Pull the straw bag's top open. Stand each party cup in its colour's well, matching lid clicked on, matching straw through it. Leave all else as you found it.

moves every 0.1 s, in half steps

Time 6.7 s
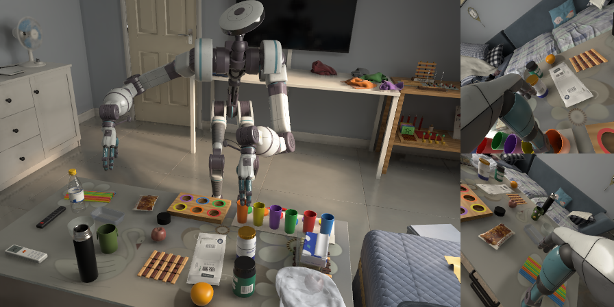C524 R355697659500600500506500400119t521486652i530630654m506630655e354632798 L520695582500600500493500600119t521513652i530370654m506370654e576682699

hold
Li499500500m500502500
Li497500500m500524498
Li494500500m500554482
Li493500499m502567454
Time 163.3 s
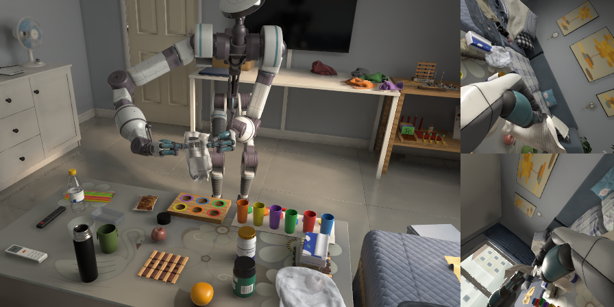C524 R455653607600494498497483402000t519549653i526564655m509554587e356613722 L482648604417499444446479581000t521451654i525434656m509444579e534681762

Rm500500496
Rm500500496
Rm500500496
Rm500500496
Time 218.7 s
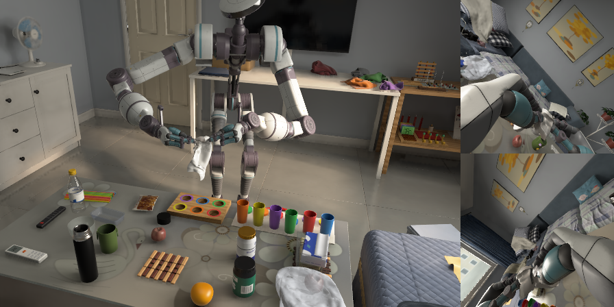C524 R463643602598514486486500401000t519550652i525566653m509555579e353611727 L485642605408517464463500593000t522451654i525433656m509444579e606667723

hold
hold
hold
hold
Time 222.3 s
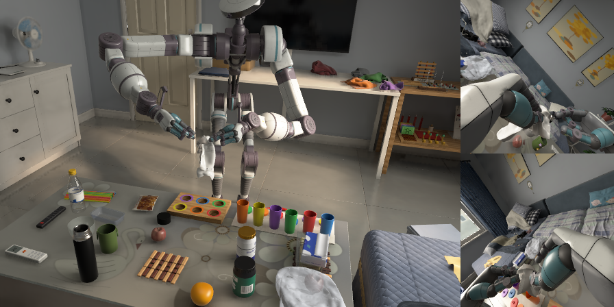C524 R462635601585553505506500400013t522535653i523582655m509554593e351564709 L485642605409517464463500593000t522451654i525433656m509444579e606667723

R508502496
R515504495
R523508496
R526510495
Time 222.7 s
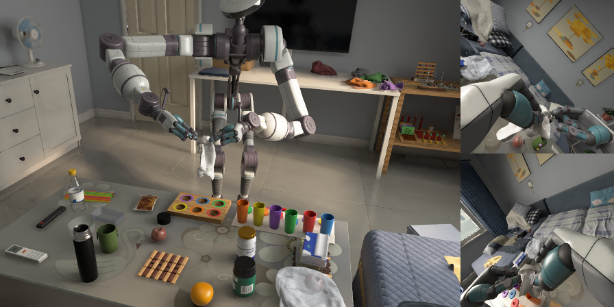C524 R466636601584553505506500400013t522535653i523582655m509554593e352564706 L485642605409517463463500593000t522451654i525433656m509444579e606667723

R525512496
R518514496
R513516499
R511518500
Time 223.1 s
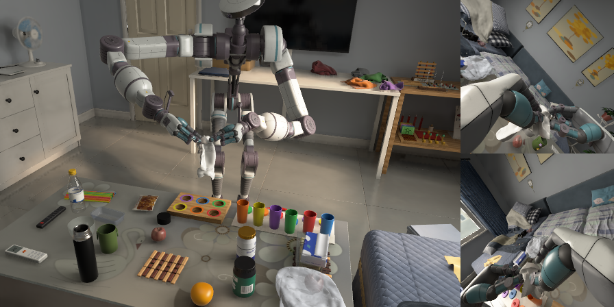C524 R469639600584553505506500400013t522535653i523582655m509554593e354566703 L485642605409517463463500593000t522451654i525433656m509444579e606667723

R511514500
R508510501
R504504500
hold
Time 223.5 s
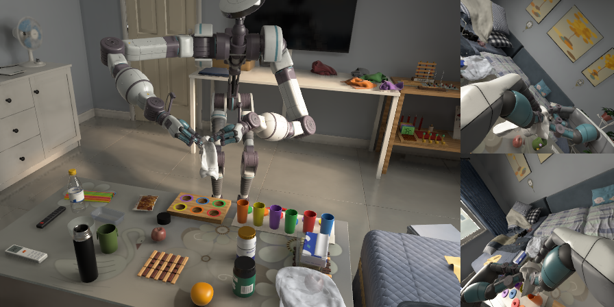C524 R471641600585553505506500400013t522535653i523582655m509554593e355568702 L485642605409517464463500593000t522451654i525433656m509444579e606667723

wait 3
R501502503
R503504503t500501500i500497499
R503504503t500504500i501493499
R501504503i501494500
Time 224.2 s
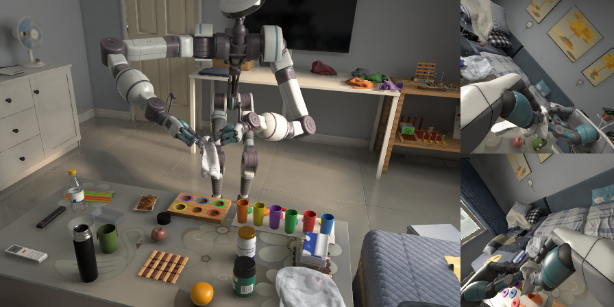C524 R471642600584553505506500400010t522536653i523579655m509554593e355569702 L485642605409517464463500593000t522451654i525433656m509444579e606667723

Rt500504500
R502502501t499503500i500496500
Rt499503500i500495500
Rt500504500
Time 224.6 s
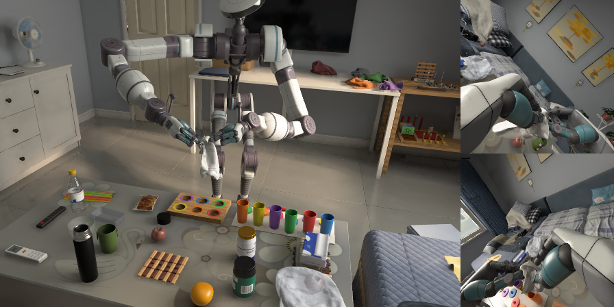C524 R471642601584553505506500400003t521540653i524573655m509554593e355569702 L485642605409517463463500593000t522451654i525433656m509444579e606667723

Rt500504500i500495500
Rt500504500i500495500
Rt500504500i501494500
Rt500504500i501494499
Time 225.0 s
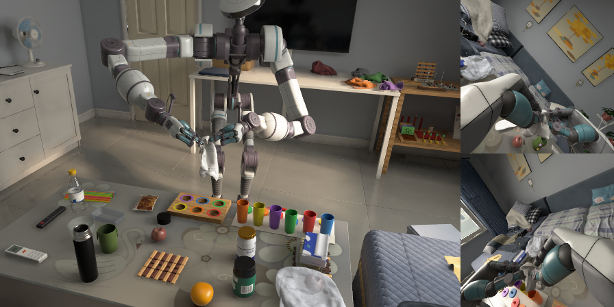C524 R471642601585553505506500400000t521544653i524568656m509554593e355569702 L485642605409517464463500593000t522451654i525433656m509444579e606667723

Rt500504500i501494499
Rt500504500i501495499
Rt500505500
Rt500506500
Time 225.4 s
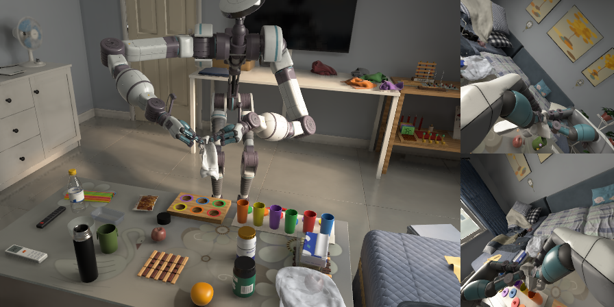C524 R471642601585553505506500400000t521546654i525565655m509554593e355569702 L485642605409517464463500593000t522451654i525433656m509444579e606667723

Rt501508498i501492498
Rt502521492i503478491m500500497
Rt504533486i506466484m500499496
Rt504536484i505463481
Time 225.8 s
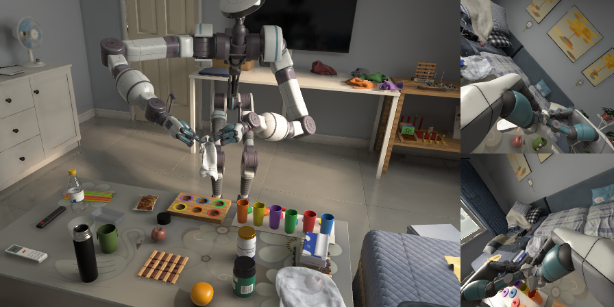C524 R471642601585553505506500400000t520549653i531563655m509554590e355569702 L485642605409517464463500593000t522451654i525433656m509444579e606667723

Rt506534484m500500496
Rm500500496
Rm500500496
Rm500500496
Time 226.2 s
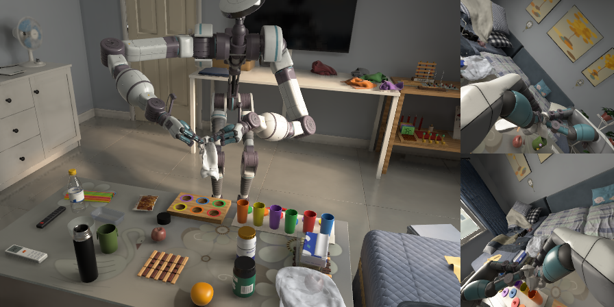C524 R471642601585553505506500400000t515550653i526563655m509554585e355569702 L485642605409517464463500593000t522451654i525433656m509444579e606667723

Rm500500496
Rm500500496
R497498501m500500497 L502500501
R494496500m500501497e500492500 L504502500
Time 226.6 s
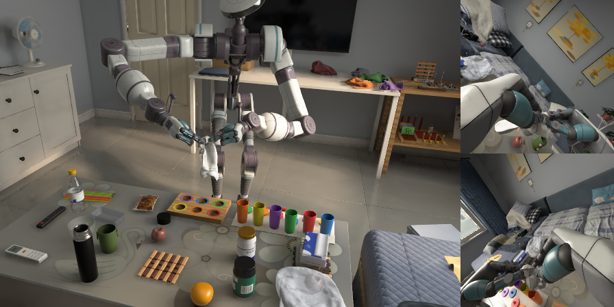C524 R471642601585553505506500400000t515550653i526563655m509554581e355569702 L486642605409517464463500593000t522451654i525433656m509444579e606667723

R492496499e500490500 L508502501
R490494498t510533485m500502499 L510502502
R487494500 L510502502
R485494499 L511502500
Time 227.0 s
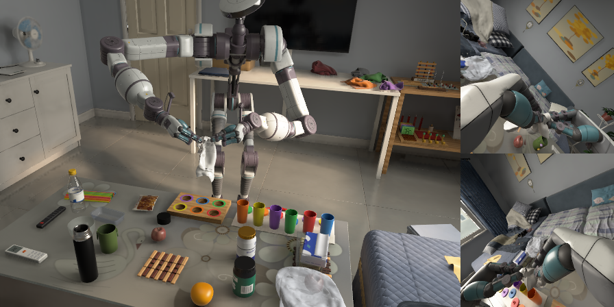C524 R469641601585553505506500400000t515550652i526563655m509556579e354567703 L487642605409517463463500593000t522451654i525433656m509444579e608666724

R489496500 L508502501
R492498499 L506502500
hold
hold
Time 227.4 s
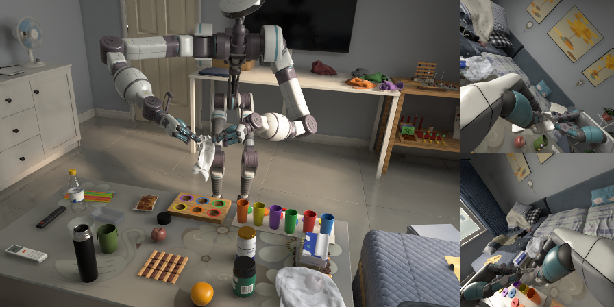C524 R468640601585553505506500400000t515550652i526563655m509556579e354567704 L488643605409517464463500593000t522451654i525433656m509444579e608666725

hold
R498500499
R502500501
R504500500
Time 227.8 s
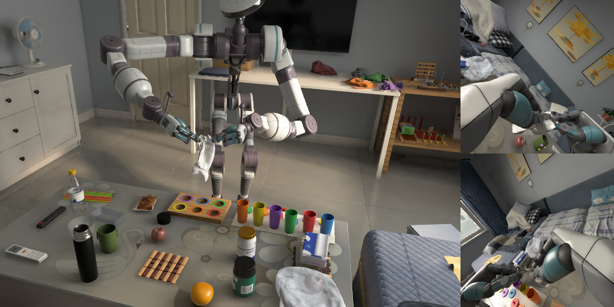C524 R468640601585553505506500400000t515550652i526563655m509556579e354567704 L488643605409517463463500593000t522451654i525433656m509444579e608666725

R504500500i506466482
Rt509522491i504478489m500499503
Rt507502498i500500498m500498509
Rt506487500i497518501m500500510
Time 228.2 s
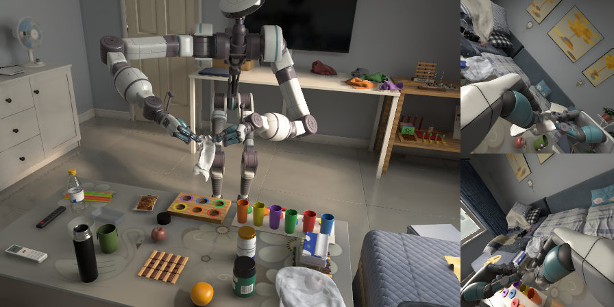C524 R469640600585553505506500400000t515550652i526563654m509555582e354567703 L489643605409517463463500593000t522451654i525433656m509444579e609666725

Rt507484502i497519501m500500508
Rt506484502i497519500m499500506
Rt501493501i499506500
Rt500499500i500500499
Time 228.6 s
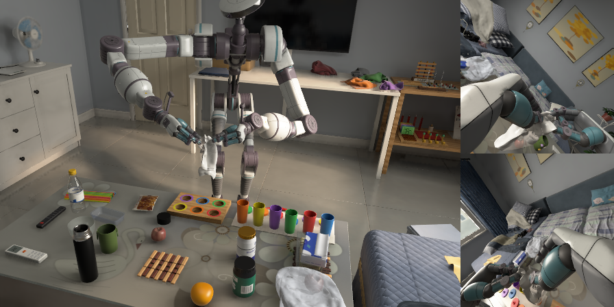C524 R469640600584553505506500400014t522534653i523583655m508554592e354567703 L489643605409517463463500593000t522451654i525433656m509444579e609666725

Ri500497500m500500501
R497496501
R495490502
R490484505
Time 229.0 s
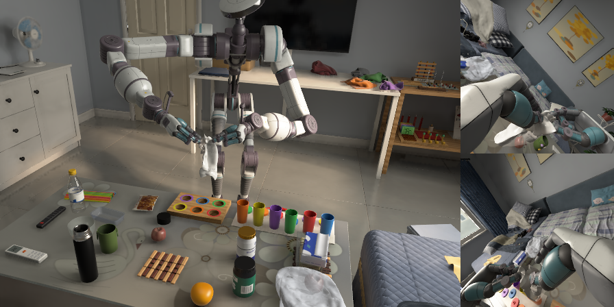C524 R468640601584553505506500400012t522535653i523580655m508554593e354566704 L489643605409517464463500593000t522451654i525433656m509444579e609666725

R487480506
R485480505
R488478504
R490482505
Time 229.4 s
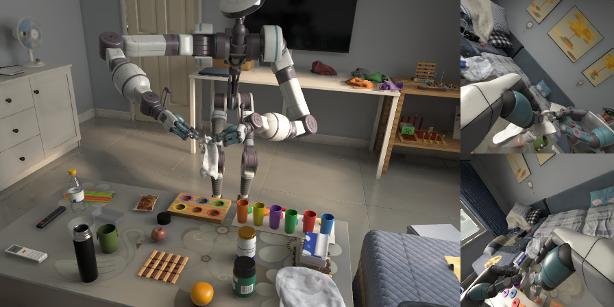C524 R465635602585553505506500400012t522535653i523580655m508554593e352562706 L489643605408517464463500593000t522451654i525433656m509444579e609666725

R492486504
hold
hold
hold
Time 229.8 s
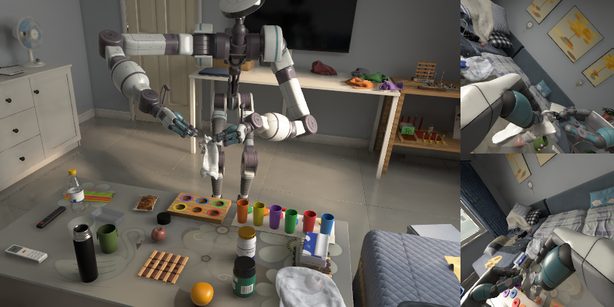C524 R464633602584553505506500400012t522535653i523580655m508554593e352560707 L489643605409517463463500593000t522451654i525433656m509444579e609666725

R503500499499494504500i500501500
R504498500495488509500t500506499i501495499m500500499
R509496499490480515500t500501500i500499500m500500501
R511496498488476521500t500503499i500497499m501500500
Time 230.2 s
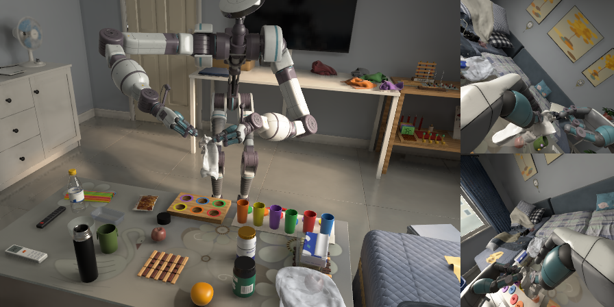C524 R465633603581558510514497401007t522538653i524578654m508554592e354557705 L489643605409517463463500593000t522451654i525433656m509444579e609666725

R511496498487474523500t500510497i501491497m500500497
R513498500489474524500t499500500i500501500m499500500
R511498500489474524500t500505499i500496499m500500499
R511496498487472523500t501509498i501492498m500500496
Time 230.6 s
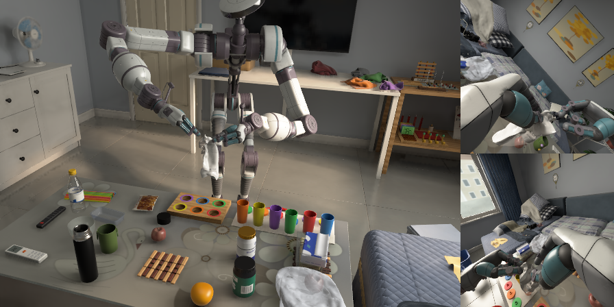C524 R467633603567572518534492406003t521541652i524575653m508554592e359548698 L489643605409517463463500593000t522451654i525433656m509444579e609666725

R513496500487472523500t502514496i502486496m500500496
R513498500487474523500t500493502i499507502m500500502
R513498500487474523500t499488503i498511504m500499504
R513498500487474523500m500500503
